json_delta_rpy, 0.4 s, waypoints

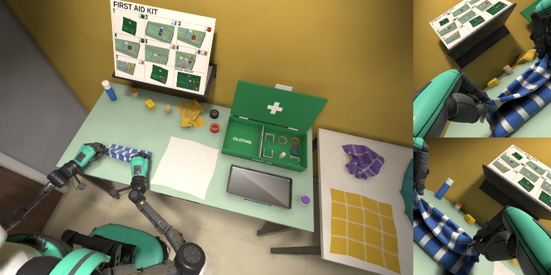R 518 -92 79, 65 24 -72, 68 25 69, 0, tips 15 39 125, 23 50 126, 4 49 126, -12 47 122, -28 49 109. L 512 82 80, 65 -23 -72, -68 25 -69, 0, tips 15 -41 125, 22 -52 126, 2 -47 125, -12 -47 122, -27 -48 110. Base. Camera 195 -456 1019, 48 7 -87, 23 -97 5

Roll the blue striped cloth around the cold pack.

{"right": {"position": {"x": -27.0, "y": -0.1, "z": -25.0}, "rotation": {"roll": 1.9, "pitch": -5.4, "yaw": -0.1}, "grip": 0.01, "thumb": {"thumb_x": 3.1, "thumb_y": 30.5, "thumb_z": -14.8}, "index": {"index_x": -4.0, "index_y": -17.9, "index_z": -8.4}, "middle": {"middle_x": 0.6, "middle_y": -8.9, "middle_z": -4.8}, "ring": {"ring_x": 0.0, "ring_y": -0.1, "ring_z": 0.0}, "little": {"little_x": 0.4, "little_y": 0.8, "little_z": -0.3}}, "left": {"position": {"x": -27.0, "y": -0.7, "z": -24.7}, "rotation": {"roll": -1.8, "pitch": -5.6, "yaw": 0.0}, "thumb": {"thumb_x": 3.8, "thumb_y": -30.2, "thumb_z": -14.6}, "index": {"index_x": -2.9, "index_y": 18.3, "index_z": -8.6}, "middle": {"middle_x": 2.4, "middle_y": 8.4, "middle_z": -4.7}, "ring": {"ring_x": 0.0, "ring_y": -0.1, "ring_z": 0.1}, "little": {"little_x": 0.1, "little_y": 0.0, "little_z": 0.0}}, "base": {"forward": -0.4, "left": 0.0, "turn_left": 0.0}}
